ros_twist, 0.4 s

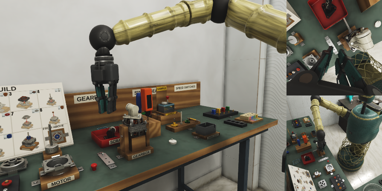R 694 32 189, -1 0 -100, -86 -51 1, 18. Base. Camera 156 366 315, 72 -68 -14, -69 -72 -3

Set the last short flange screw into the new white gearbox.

twist: {linear: {x: 0.018, y: 0.033, z: -0.138}, angular: {x: 0.00, y: 0.01, z: 1.33}}
gripper: {position: 0.018}
cmd_vel: {linear: {x: 0.000, y: 0.000}, angular: {z: 0.000}}
